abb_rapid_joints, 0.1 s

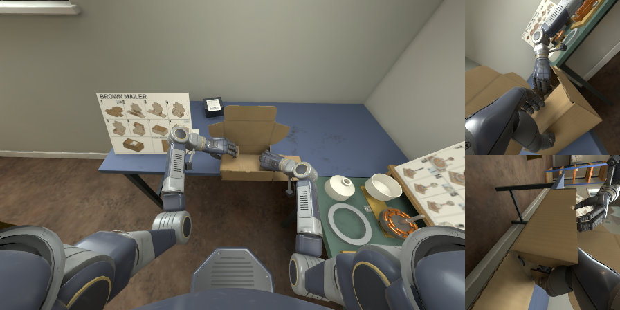R joints 5 8 5 88 47 -57 -121, 554 -172 803, 75 -11 -65, 16 99 1, 0, tips 7 36 124, 22 47 125, 5 49 123, -12 49 123, -28 49 109. L joints -11 31 16 73 49 -90 -93, 533 29 860, 26 -32 -91, 5 95 -32, 56, tips 15 -13 124, 21 -84 125, 4 -84 125, -12 -83 122, -28 -85 110. Torso joints 579. Base. Head 0 53. Camera 104 1 1433, 61 0 -79, 0 -100 0
T_ROB_R: MoveAbsJ [4.8,7.6,5.3,88.0,46.6,-57.4,-120.7], vmax, fine, tool0;
T_ROB_R: g_MoveTo 0.0;
T_ROB_R: Set_thumb [6.9,36.2,123.8];
T_ROB_R: Set_index [21.5,47.4,124.6];
T_ROB_R: Set_middle [5.1,49.0,123.0];
T_ROB_R: Set_ring [-12.2,48.9,122.6];
T_ROB_R: Set_little [-28.0,48.9,109.4];
T_ROB_L: MoveAbsJ [-11.1,30.7,15.5,73.0,48.5,-90.3,-92.9], vmax, fine, tool0;
T_ROB_L: g_MoveTo 56.0;
T_ROB_L: Set_thumb [15.3,-12.8,124.1];
T_ROB_L: Set_index [21.4,-83.7,125.0];
T_ROB_L: Set_middle [4.2,-83.9,124.8];
T_ROB_L: Set_ring [-12.5,-83.3,121.9];
T_ROB_L: Set_little [-27.8,-84.8,109.6];
Set_torso [579.3];
Set_base [0.0,0.0,0.0];
Set_head [0.1,52.6];

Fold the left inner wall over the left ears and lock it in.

T_ROB_R: MoveAbsJ [4.8,7.5,5.3,85.7,48.1,-56.0,-123.3], vmax, fine, tool0;
T_ROB_R: g_MoveTo 0.1;
T_ROB_R: Set_thumb [18.9,74.2,105.0];
T_ROB_R: Set_index [18.4,29.9,115.5];
T_ROB_R: Set_middle [4.8,44.8,120.5];
T_ROB_R: Set_ring [-11.3,43.5,119.9];
T_ROB_R: Set_little [-27.2,48.0,109.2];
T_ROB_L: MoveAbsJ [-12.0,29.0,14.3,74.0,46.4,-86.5,-95.8], vmax, fine, tool0;
T_ROB_L: g_MoveTo 33.2;
T_ROB_L: Set_thumb [16.3,-27.8,123.1];
T_ROB_L: Set_index [20.4,-73.8,124.9];
T_ROB_L: Set_middle [4.2,-79.3,124.4];
T_ROB_L: Set_ring [-12.5,-78.3,121.9];
T_ROB_L: Set_little [-27.8,-80.8,109.6];
Set_torso [578.4];
Set_base [-0.1,0.1,0.0];
